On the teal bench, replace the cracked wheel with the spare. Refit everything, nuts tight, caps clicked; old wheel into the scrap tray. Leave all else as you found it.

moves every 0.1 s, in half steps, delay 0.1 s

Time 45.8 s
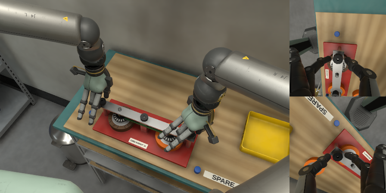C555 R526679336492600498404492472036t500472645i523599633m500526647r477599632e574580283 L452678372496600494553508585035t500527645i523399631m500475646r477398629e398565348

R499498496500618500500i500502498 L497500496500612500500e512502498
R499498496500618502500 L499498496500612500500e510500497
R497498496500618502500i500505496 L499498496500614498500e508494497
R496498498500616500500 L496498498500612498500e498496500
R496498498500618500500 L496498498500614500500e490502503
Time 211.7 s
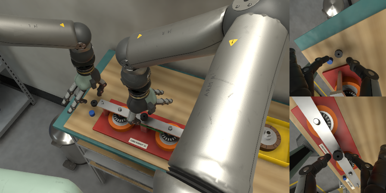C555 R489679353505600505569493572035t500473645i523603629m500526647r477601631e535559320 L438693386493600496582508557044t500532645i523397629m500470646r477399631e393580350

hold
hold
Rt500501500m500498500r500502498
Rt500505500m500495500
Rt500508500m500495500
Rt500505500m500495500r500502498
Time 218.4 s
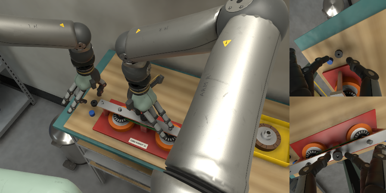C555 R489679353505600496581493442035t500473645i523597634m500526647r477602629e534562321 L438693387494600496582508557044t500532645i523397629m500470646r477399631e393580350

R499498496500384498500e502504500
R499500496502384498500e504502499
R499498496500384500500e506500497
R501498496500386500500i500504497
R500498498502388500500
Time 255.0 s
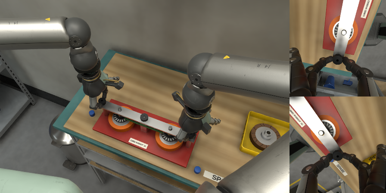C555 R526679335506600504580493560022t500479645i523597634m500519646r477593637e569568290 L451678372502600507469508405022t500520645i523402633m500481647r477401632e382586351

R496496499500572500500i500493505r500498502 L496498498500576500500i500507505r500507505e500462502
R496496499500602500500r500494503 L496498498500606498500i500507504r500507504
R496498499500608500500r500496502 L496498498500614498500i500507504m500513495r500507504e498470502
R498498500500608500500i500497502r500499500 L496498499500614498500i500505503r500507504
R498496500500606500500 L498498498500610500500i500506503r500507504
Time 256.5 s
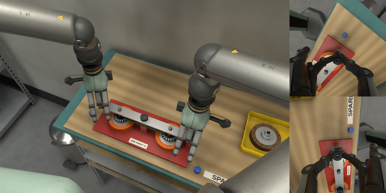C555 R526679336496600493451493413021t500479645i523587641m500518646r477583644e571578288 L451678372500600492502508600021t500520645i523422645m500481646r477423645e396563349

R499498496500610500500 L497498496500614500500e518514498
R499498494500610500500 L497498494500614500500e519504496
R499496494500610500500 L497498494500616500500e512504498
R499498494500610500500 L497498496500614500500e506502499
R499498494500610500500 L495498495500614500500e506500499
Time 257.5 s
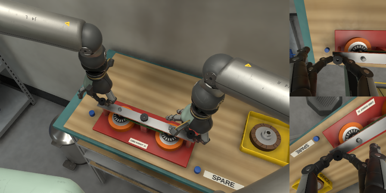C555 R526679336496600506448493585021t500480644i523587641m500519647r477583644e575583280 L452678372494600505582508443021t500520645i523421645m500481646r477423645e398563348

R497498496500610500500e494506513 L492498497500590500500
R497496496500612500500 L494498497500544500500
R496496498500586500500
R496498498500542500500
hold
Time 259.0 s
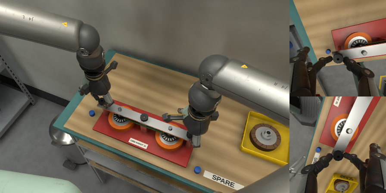C555 R526678335498600507482493598027t500477645i523587641m500522647r477583644e575584280 L451678371494600504582507443027t500523645i523421645m500478647r477423645e398563348

R498498500500384500500t500497500i500508494m500502500r500515489 L498500500500390500500t500504500i500486492r500486492
R498496502500384500500t500499500i500509493r500511492 L498500500500388502500t500501500i500487491r500487492
R498498498500384498500i500508494 L498498498500388502500i500489492r500490494
R498498500500384498500e492492517 L498498498500388500500i500492493r500492494
R496498498500382500500r500504497 L496498498502388500500i500495496r500494495e488514502
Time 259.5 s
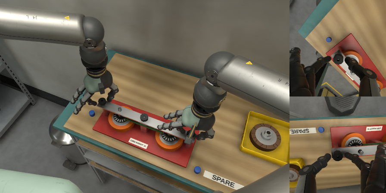C555 R526678335493600502404493528035t500473645i523600632m500526647r477595636e575581281 L451678372493600496589508545036t500528645i523403634m500475647r477404634e395573350

R496498499500382500500i500502498r500504497 L494498499502388502500
R498498500502382498500r500504497e486486528 L496496499500388502500e488510502
R498498498502384498500r500504496 L496500498500388500500e481510504
R496496499500384500500i500503497r500504496 L498498498500388500500r500496496e479508503
R496498498500382498500 L497500496500386500500e477512505
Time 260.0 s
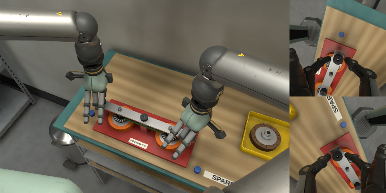C555 R526678336495600495432493427035t500473645i523601631m500526647r477599632e572578286 L451678372499600493505507600036t500528645i523398629m500475647r477401632e389577351

R496498499500382498500 L497498496500386500500
R496498498500382500500 L496498498500386500500
R496498498500384500500 L496500498500388502500
R496498498502384498500e488484517 L498498498500388502500e484526498
R496498498502384498500 L499498496500390500500
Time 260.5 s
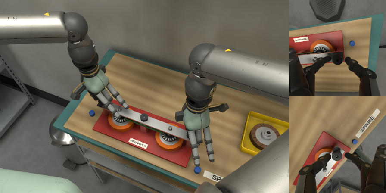C555 R526678335502600493536493407035t500473645i523601631m500526647r477602629e569575291 L451678372506600496414507551036t500528645i523398630m500475647r477401633e382583351

R498496498500384500500 L499498496500388500500
R499498496500388500500 L497498496500390500500e498506500
R498498498500388498500 L496498498500392502500e508490501
R496498498500388498500 L498498498500394502500e514486502
R498498498500386500500e503488494 L499500496500390500500e518486502
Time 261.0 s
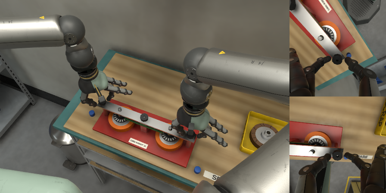C555 R526678335507600499599493487035t500473645i523601631m500526647r477602629e568571292 L451678372507600503412507453036t500528645i523398630m500475647r477401633e379586351

R498498498500388500500 L500498498502392500500e518494500
R498498498502422500500 L498498498502424500500
R499498496500468500500 L496500498500468500500
hold
hold
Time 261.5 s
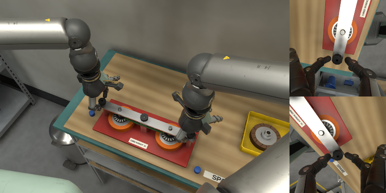C555 R526679335506600504580493560035t500473645i523601631m500526647r477602629e569569290 L451678372503600507468508406036t500528645i523398630m500475647r477401633e382585351

Rt500501500i500502498m500499500 Lt500498500m500501500
Rt500504500m500495500 L498498498t500495500m500505500
Rt500508500m500495500 Lt500495500
Rt500504500m500495500 Lt500495500m500505500
Rt500504500m500495500 Lt500495500m500505500
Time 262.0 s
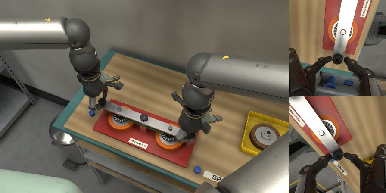C555 R526678335506600504580493560029t500476645i523600631m500522647r477602629e569569290 L451678372503600507468508406029t500524645i523398630m500478647r477401633e382585351

Rt500500501m500499500 Lt500495500m500505500
Rt500503499i500502498m500494498r500499501 Lt500499499m500503499r500496497
Rt500507498i500499501m500490496r500496504 Lt500496498i500501501m500507497r500498498
Rt500508497i500495504m500488496r500494505 Lt500493497i500505504m500512495r500502501
Rt500508497i500493505m500488496r500494505 Lt500492497i500508506m500513495r500506505
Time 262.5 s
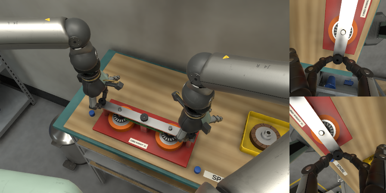C555 R526678335506600504580493560024t500478645i523599632m500520647r477602630e569569290 L451678372503600507468508406023t500521645i523398630m500480647r477400631e382585351

R496498498502502500500i500493505r500494505 L497498496500502500500r500506505
R496498499502538500500i500493505m500488496r500494505 L496498498500538500500i500506505r500506505
R496496499500582500500t500508498i500493504m500487496r500493505 L496496498500584500500i500507504m500513496r500507505
R496498499498604500500i500493504e487506521 L496496498500610498500i500507504r500506504e494474501
R498498500500608500500i500495503 L496498498498616498500i500507504
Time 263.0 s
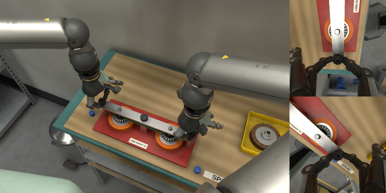C555 R526679335507600503594493533023t500479644i523589640m500520646r477592638e569570291 L451678372504600506441507420021t500520644i523408638m500481646r477407638e381584351

R498498500500610500500i500494503r500496502 L496498498500614498500i500507504r500504502
R500498498500610500500r500495503 L496498498500614498500i500507504r500504502e510470501
R500498498500610500500 L498498498500614500500i500507504r500504502
R500498498500612500500i500497501r500495502e500510502 L498496498500616500500i500505503r500505503
R500498498500610500500 L498496498500614500500
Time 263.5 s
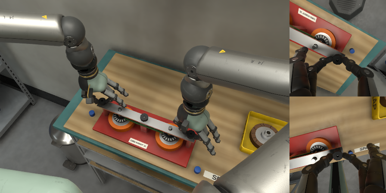C555 R526679336505600495577493436023t500479645i523581644m500519646r477585642e568573292 L451678372507600499401508515021t500520644i523419644m500481646r477415642e382576351

R500498498500610500500 L496498498500614498500
R501498496500610500500t500509497i500499501r500496502 L496498498500614498500
R501498496498610500500e505510491 L496498498500614500500e543466491
R501498496498610500500 L498496498500614500500
R501498494500610500500 L497496496500616500500
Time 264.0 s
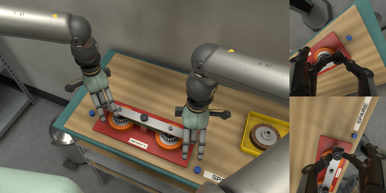C555 R526679336499600493484493402023t500479645i523579645m500519646r477579644e570576290 L451679372503600493466508594021t500520644i523422645m500482646r477419644e391567350

R501498494500612500500 L497498496500616500500e531496494
R501498494500612500500 L497496496500616498500e518512498
R499498494500610500500 L496498498500616498500e516510498
R499498494500610502500 L497498496500614500500e519504496
R499498492500610502500 L497498496500614500500e517500496
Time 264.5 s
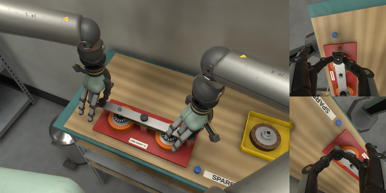C555 R526679336494600498407493464023t500479645i523578645m500519647r477578645e573580284 L451679372495600494568507573021t500521644i523422645m500482646r477419644e398565348

R497498492498610500500 L497498496500614500500e510500497
R497498494498610500500 L497498496500616498500e504498499
R495498493500610500500 L495498495500616498500e500498500
R495498493500608500500 L495498495500614500500t500491498i500499499m500511496e494500501
R495498493500608502500e498504504 L497498496500612500500
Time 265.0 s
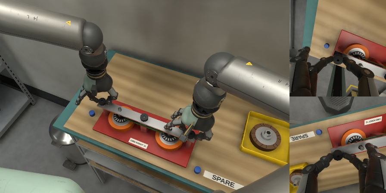C555 R526679336495600504422493563023t500479645i523578645m500519647r477578645e575582280 L451679372493600502596507474021t500521644i523422645m500482646r477419644e399563348

R495498495500610502500 L495498495500614498500
R495498495500610500500 L495498495500612498500i500501500
R495498495500610500500 L494498497500576500500
R494498497500608500500e492502519 L494498497500532500500
R496498498500574500500
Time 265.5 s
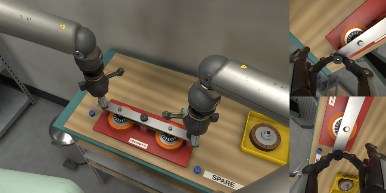C555 R526679335501600507514493599023t500480645i523578645m500520647r477578645e574584281 L452678372497600507535508407021t500520645i523422645m500482647r477419644e399557347

R496496498500528500500
hold
R496498498
L496498498500500500500
hold
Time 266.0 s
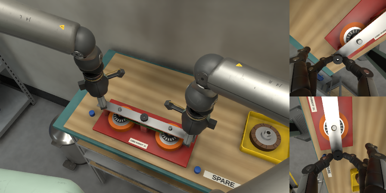C555 R526679335503600506545493589022t500480645i523578645m500520647r477578645e574584283 L452678372498600507531508405021t500520645i523423645m500481647r477419644e399557347

L496498498
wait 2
Rt500504499m500494498 L496498498500496500500t500496499m500506498
R496498498500496498500t500499500m500500501 L494498497500492500500t500501500m500500501
R496498498500492498500m500501500 L494498497500490500500m500499500
R496498499500490500500t500499500 L494498497500488500500t500501500
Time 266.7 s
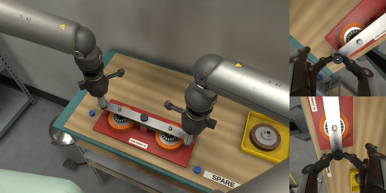C555 R526679335503600507543493590025t500479645i523578645m500521647r477578645e574584283 L451678372497600507534507406024t500521645i523423645m500480647r477419644e399557347

R498498500500462500500t500499500m500500499 L498498500500460500500t500501500m500499499
R498498500500418500500t500498500m500501500 L500498500502420500500t500502500e491542511
R498498498500390500500t500495500i500503498m500504500r500503499 L500500498502394500500t500505500i500497499m500495500r500497499
R500498498500384500500i500513493m500504500r500513493 L498500500500388500500t500506500i500487493m500495500r500489493
R500498500502384500500i500517490r500515491e503492494 L498498500500388500500i500486492m500496500r500486490
